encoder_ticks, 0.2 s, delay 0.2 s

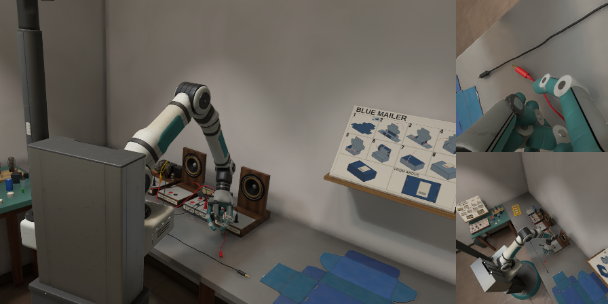R joints 13 48 99 -19 68 9, 444 -166 82, -58 -17 -80, 81 -21 -55, 27, tips 0 24 110, 15 -5 147, -16 -19 81, -10 13 146, -16 -5 147. Torso joints 704. Base. Camera -720 -542 787, 91 29 -30, 33 -94 9
2199,2591,3172,1836,2820,2145,27,0,24,110,15,-5,147,-16,-19,81,-10,13,146,-16,-5,147,704,0,0,2048

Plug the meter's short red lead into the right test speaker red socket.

2150,2651,3148,1729,2856,2232,27,0,28,100,15,-5,147,-12,-17,93,-9,13,146,-15,-5,147,704,0,0,2048
